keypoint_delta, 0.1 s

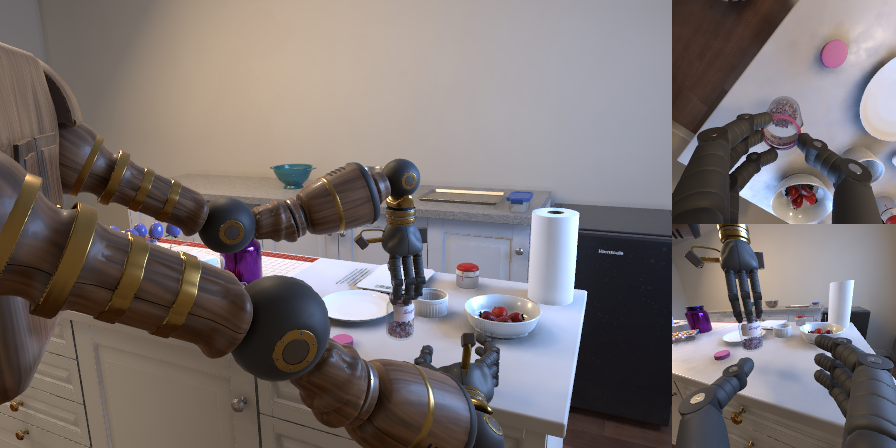R 187 435 834, 11 -2 99, 99 -1 -11, 70, tips 0 -44 145, 23 43 147, 0 43 147, -23 43 147. L 120 397 1027, 1 100 0, -20 0 98, 34, tips 0 22 144, 23 -22 146, 0 -30 147, -23 -13 144. Camera 540, -1 24 97, 100 3 0

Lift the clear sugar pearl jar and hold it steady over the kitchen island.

R500500499496500501505500500t500499500i500501500m500501500r500501500 L521481464502500484496499513t500478492i500513496m500523494r500503499
